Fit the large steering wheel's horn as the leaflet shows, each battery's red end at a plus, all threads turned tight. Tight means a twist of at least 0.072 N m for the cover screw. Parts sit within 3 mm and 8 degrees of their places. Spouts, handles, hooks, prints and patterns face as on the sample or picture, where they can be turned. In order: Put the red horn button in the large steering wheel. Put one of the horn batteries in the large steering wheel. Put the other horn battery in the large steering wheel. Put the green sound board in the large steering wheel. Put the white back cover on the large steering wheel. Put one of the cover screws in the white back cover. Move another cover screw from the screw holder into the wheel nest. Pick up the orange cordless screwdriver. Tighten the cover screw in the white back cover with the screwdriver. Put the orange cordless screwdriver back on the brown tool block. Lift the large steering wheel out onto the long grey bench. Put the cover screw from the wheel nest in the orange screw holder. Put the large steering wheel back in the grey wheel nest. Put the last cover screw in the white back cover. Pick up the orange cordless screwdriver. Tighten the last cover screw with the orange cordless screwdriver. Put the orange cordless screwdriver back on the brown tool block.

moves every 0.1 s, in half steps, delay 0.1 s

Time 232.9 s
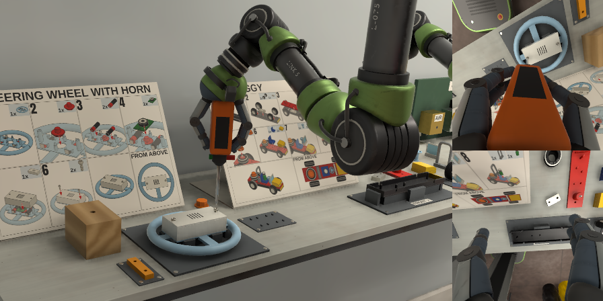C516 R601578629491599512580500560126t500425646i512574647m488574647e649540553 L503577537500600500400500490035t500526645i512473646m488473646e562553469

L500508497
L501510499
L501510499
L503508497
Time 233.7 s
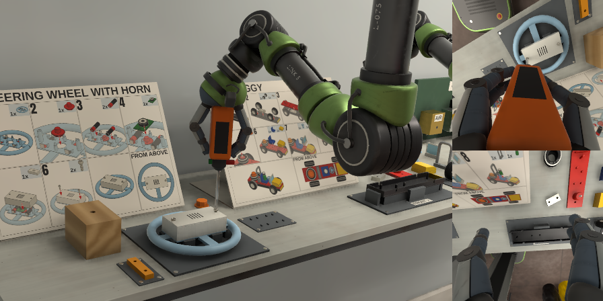C516 R601578629491599512580500560126t500425646i512574647m488574647e649540553 L503580537500600500400500490035t500526645i512473646m488473646e562553468

L500518497t500470487i500526490
hold
L500518497t500469486i500525491m500524492
hold
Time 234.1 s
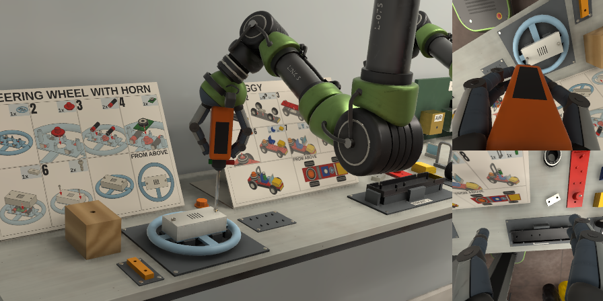C516 R602578629491599512580500560126t500425646i512574647m488574647e649540553 L503580537500600501400500490035t500526645i512473646m488473646e562553469

hold
hold
hold
hold
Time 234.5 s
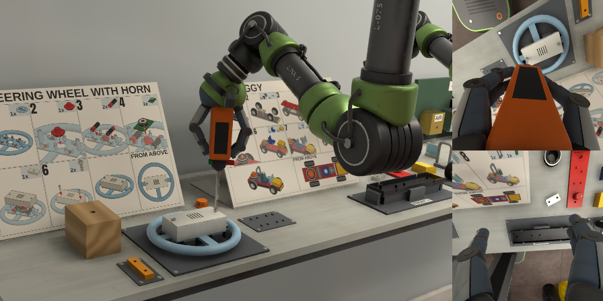C516 R602578629491599512580500560126t500425646i512574647m488574647e649540553 L503580537500600500400500490035t500526645i512473646m488473646e562553469

hold
hold
L501516496
hold
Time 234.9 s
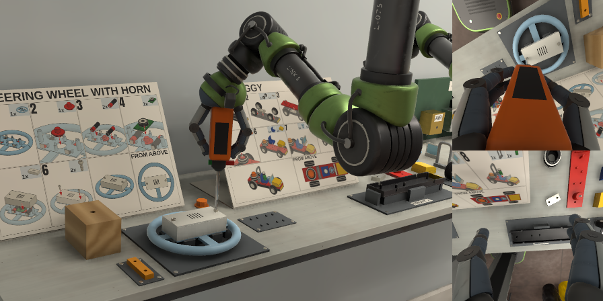C516 R602578629491599512580500560126t500425646i512574647m488574647e649540553 L503580537500600500400500490035t500526645i512473646m488473646e562553469

L501516496
hold
hold
hold
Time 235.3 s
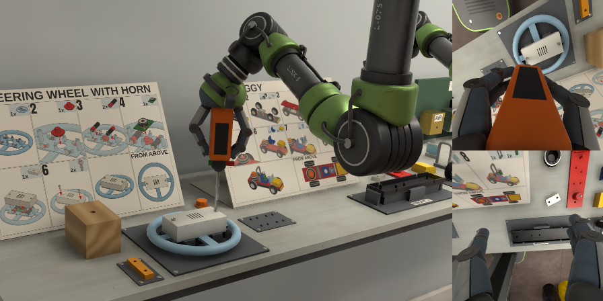C516 R602578629491599512580500560126t500425646i512574647m488574647e649540553 L503581537500600500400500490035t500526645i512473646m488473646e562553469

hold
hold
hold
hold
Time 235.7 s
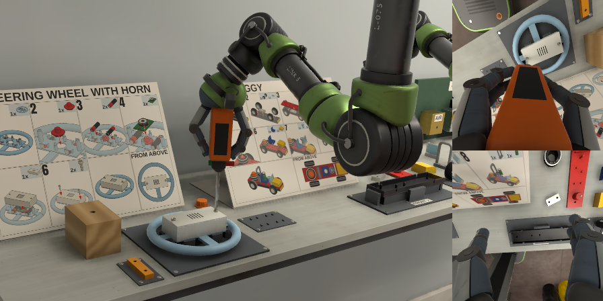C516 R602578629491599512580500560126t500425646i512574647m488574647e649540553 L503581537500600500400500490035t500526645i512473646m488473646e562553469

hold
L501514496
hold
L501514496500502500500
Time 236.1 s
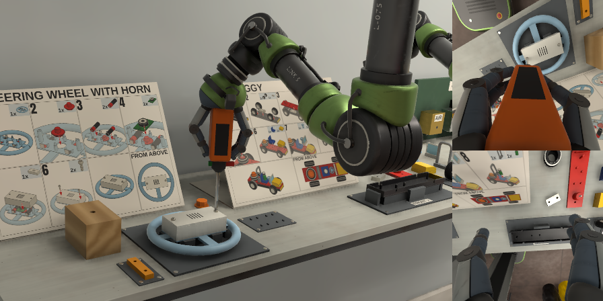C516 R602578629491599512580500560126t500425646i512574647m488574647e649540553 L503581537500600500401500489035t500526645i512473646m488473646e562553469

hold
hold
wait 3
L500506497499494499500
L500498497499484499500
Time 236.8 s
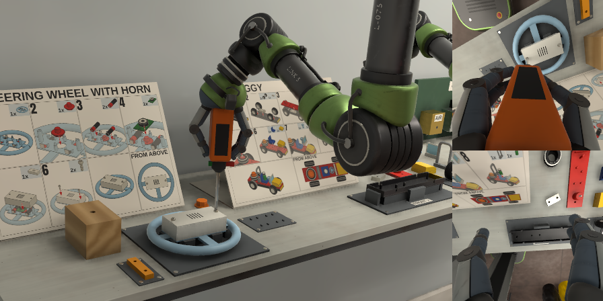C516 R602578629491599512580500560126t500425646i512574647m488574647e649540553 L503581537500600500401500488035t500526645i512473646m488473646e562553469

L500492497500482500500
L503490497500484500500
L503486497500490500500
L503484497
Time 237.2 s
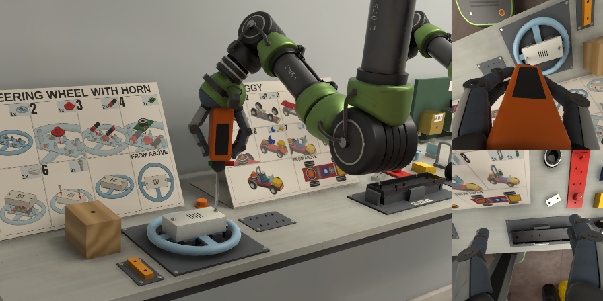C516 R601579629491599512580500560126t500425646i512574647m488574647e649540553 L503581537500600500402500479035t500526645i512473646m488473646e561553470

L503486497
L501488499
hold
hold
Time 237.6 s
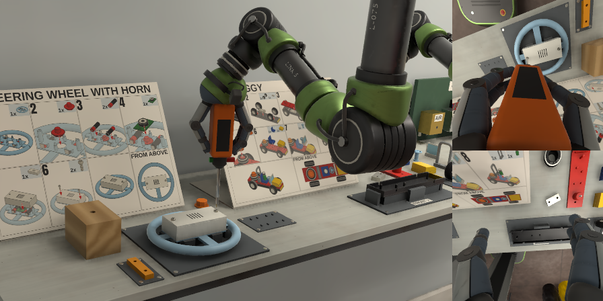C516 R601578629491599512580500560126t500425646i512574647m488574647e649540553 L503578537500600500403500477035t500526645i512473646m488473646e561553471

hold
hold
L494484494500498500500
L486472491500496500500
L463460486500492500500
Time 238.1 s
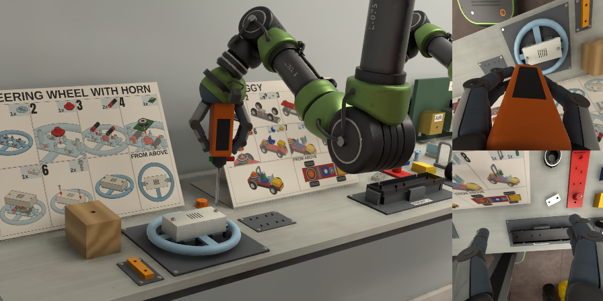C516 R601578629491599512580500560126t500425646i512574647m488574647e649540553 L503578537500600500403500477035t500526645i512473646m488473646e561553471

L439458479500488500500
L412462469500482500500
L393470463499478501500
L381478457499476501500
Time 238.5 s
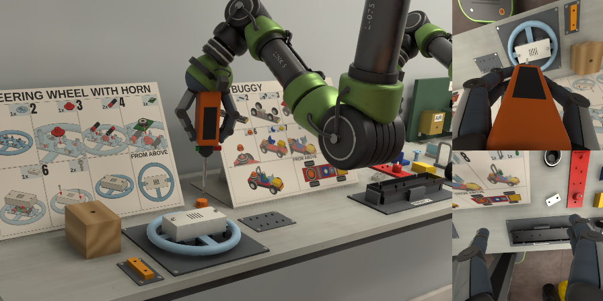C516 R601578629491599512580500560126t500425646i512574647m488574647e649540553 L494572534501600500404500471035t500526645i512473646m488473646e557553476

L374484456500476503500
L373492454501476501500
L374500456501476501500
L376508457499476501500
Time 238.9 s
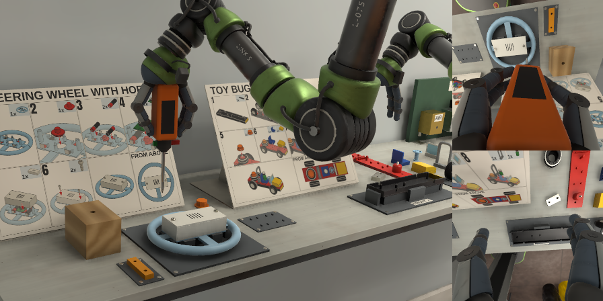C516 R601578629491599512580500560126t500425646i512574647m488574647e649540553 L473569527500600500409500458035t500526645i512473646m488473646e547551483

L380514459499476501500
L395520463499478501500
L414524470500482503500
L442526479500488503500
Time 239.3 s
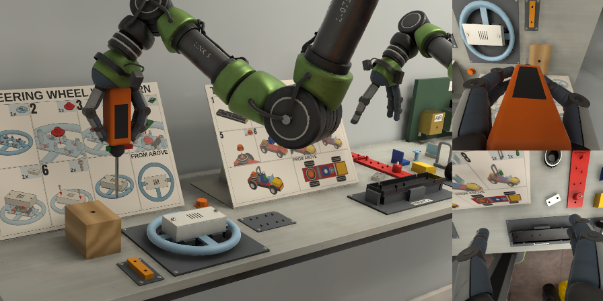C516 R601578629491599512580500560126t500425646i512574647m488574647e649540553 L453572521501600500416501446035t500526645i512473646m488473646e535548488

L468524487
L487514493
hold
hold
